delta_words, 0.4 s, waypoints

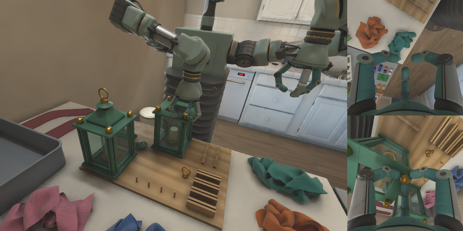R 74 322 551, 0 100 0, -38 -1 -92, 24, tips 0 -20 132, 17 10 132, -18 10 133. L 386 169 488, 0 100 1, -57 0 82, 29, tips 0 23 133, 19 -11 133, -20 -11 133. Base. Camera 530, 5 50 87, 100 -9 0

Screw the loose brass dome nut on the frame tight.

R down 1 ccw 47 close 10t500505500i495497500m504498500 L right 0 close 1t500500500i500500500m500500500 B500500500
